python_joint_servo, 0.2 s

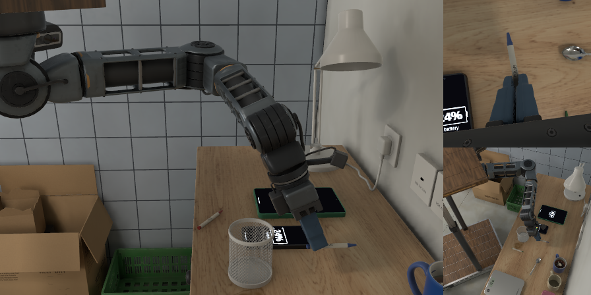R joints 14 90 96 109 114 73 -87, 575 -536 81, 19 -37 -91, -66 -73 15, 7. Torso joints 247. Camera -7 -845 521, 68 63 -38, 68 -73 0
arm.servo_j([0.237, 1.575, 1.678, 1.896, 1.989, 1.268, -1.512])
arm.gripper.move(0.007)
torso.move(0.247)

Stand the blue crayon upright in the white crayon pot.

arm.servo_j([0.150, 1.552, 1.570, 1.973, 1.919, 1.292, -1.727])
arm.gripper.move(0.000)
